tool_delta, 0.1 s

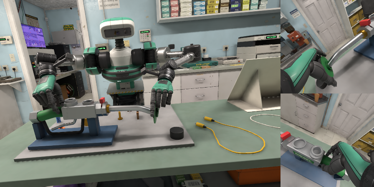R -322 184 570, 26 96 1, 1 1 -100, 19, tips 16 22 124, 16 68 125, 7 45 63, -10 43 56, -22 41 51. L 35 225 557, -23 93 -30, 21 35 91, 66, tips 15 8 124, 15 -102 125, 6 -43 75, -10 -40 66, -22 -39 60. Base. Camera 329, -2 26 97, 100 9 0

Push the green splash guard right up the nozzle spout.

R500500501500500500485t502514497i502487496r500500500l500500500 L496499501500488499499t500500500i500500501m500500500r500500500l500500500 B500500500
